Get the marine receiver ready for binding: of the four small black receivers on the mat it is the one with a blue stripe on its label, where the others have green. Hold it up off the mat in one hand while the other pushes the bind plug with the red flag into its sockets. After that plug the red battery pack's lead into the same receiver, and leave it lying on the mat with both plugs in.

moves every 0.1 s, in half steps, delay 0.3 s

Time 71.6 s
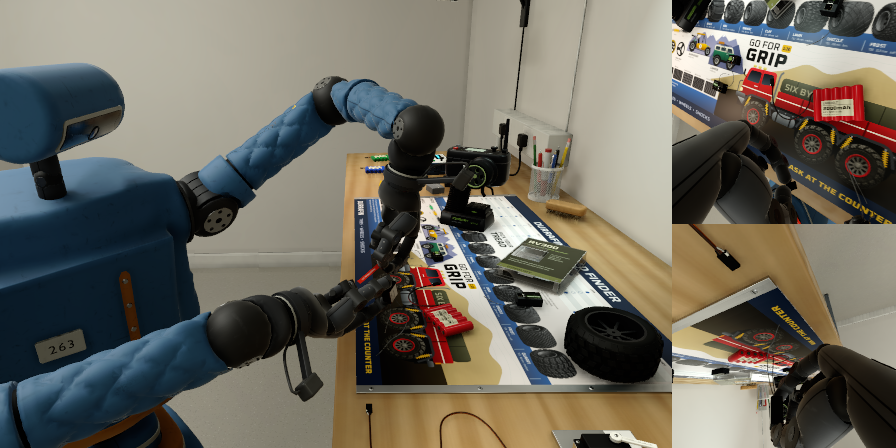C522 R514582392588471539494573568010t512529623i525566625m506545563r486542557e403578326 L515585414453578460472444422000t518464608i525446610m506456564r486458557e496526485

L506524530525502477500
L505526527527502478500
L504526523527502478500
L503528520525502479500e505496463
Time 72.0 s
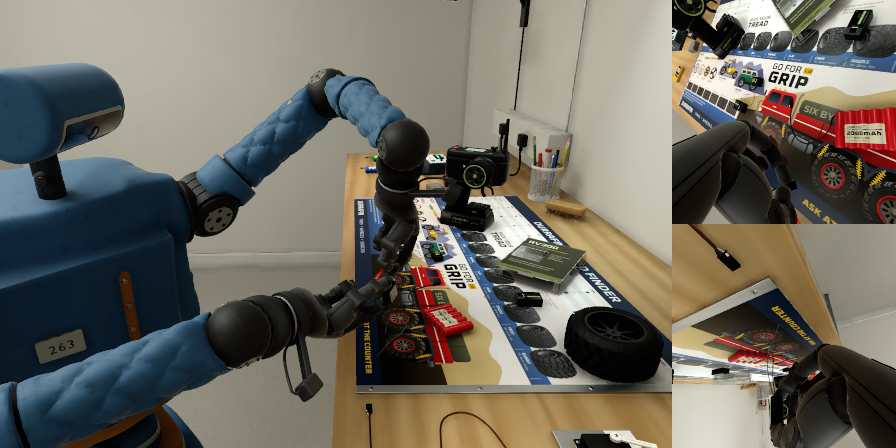C522 R514582392588471539494573568010t512529623i525565625m506545563r486542557e403578326 L518590422465591478463465414000t518464608i525446610m506455563r486458557e494523482

L502530518525504479500e513506464
L501532515522502480500e518514464
L498532510513500488500e517518472
L498532506e514518484
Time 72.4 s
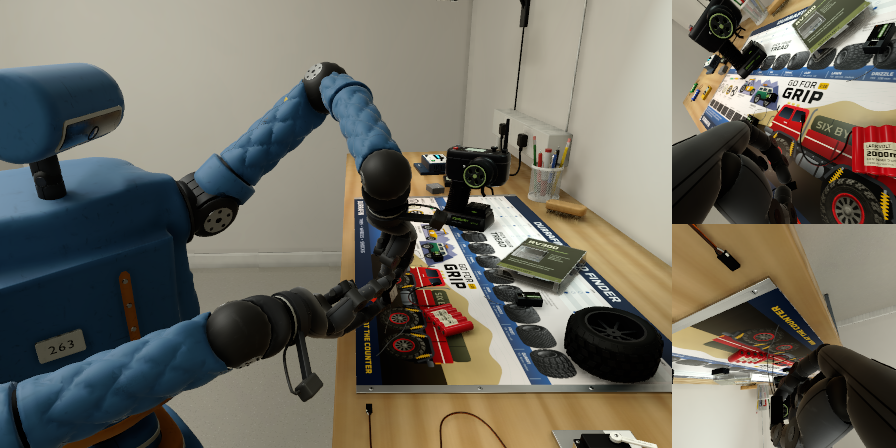C522 R514582392588471539494573568010t512529623i525565625m506545563r486542557e403578326 L521597428480598497457489410000t518464608i525446610m506455563r486458557e494520476

L499524504
L497514501500500500500
L497506501
L497504501
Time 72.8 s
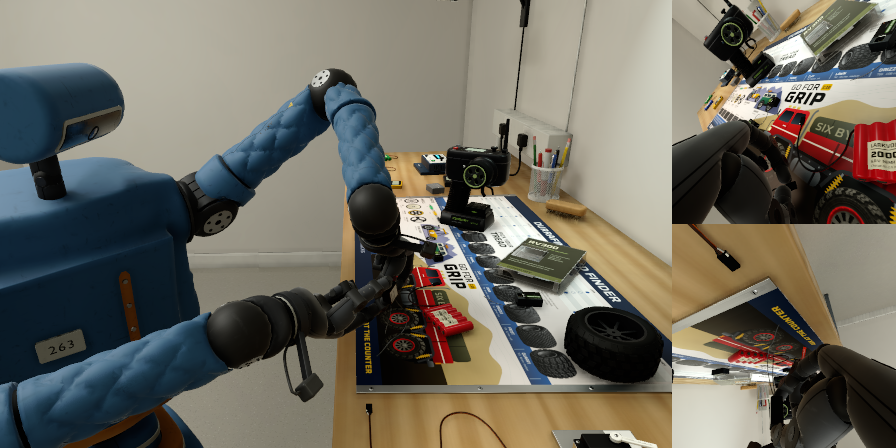C522 R514582392588471539494573568010t512529623i525565625m506545563r486542557e403578326 L521605431490599508456502410000t518464608i525446610m506455563r486458557e496523472

hold
hold
hold
Lt501496498i500504497
